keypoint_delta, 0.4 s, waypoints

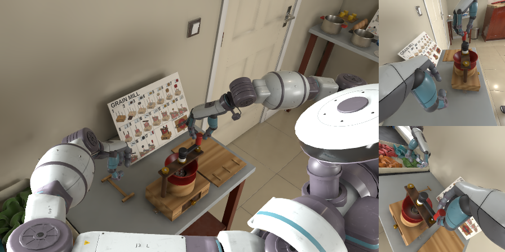R 140 936 1046, -3 100 -1, -97 -3 24, 18, tips 20 38 152, 33 77 154, 8 76 154. L -129 989 878, 29 95 -8, -27 0 -96, 14, tips 24 -34 133, 26 -83 135, 9 -54 93. Base. Camera 1992, 7 65 76, 99 -11 0

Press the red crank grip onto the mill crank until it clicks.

R500505500486499503516500496t504536485i497481492m500483492 L500500500499499495501499504t500500500i500500500m500500500 B500500500
